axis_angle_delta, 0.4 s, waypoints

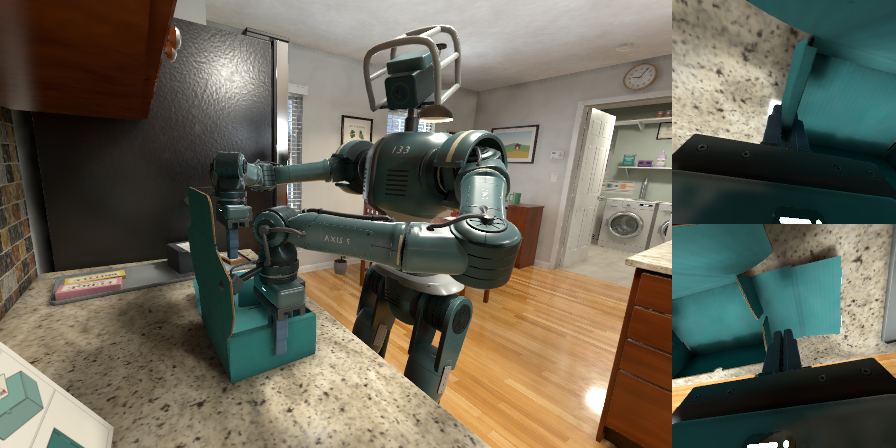R 493 -104 1046, 1 0 -100, 2 -100 0, 2. L 490 175 957, 1 1 -100, 2 -100 -1, 8. Base. Camera 672 625 1266, -54 -82 -19, -84 54 3

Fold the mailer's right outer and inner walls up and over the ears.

right position: 0.2 -9.3 -2.4; rotation: 0.82 0.55 0.16 0.4; gripper: 5.6
left position: -0.1 0.2 -1.1; rotation: 0.89 0.43 0.17 1.1; gripper: 0.0
base: 0.0 0.0 0.0
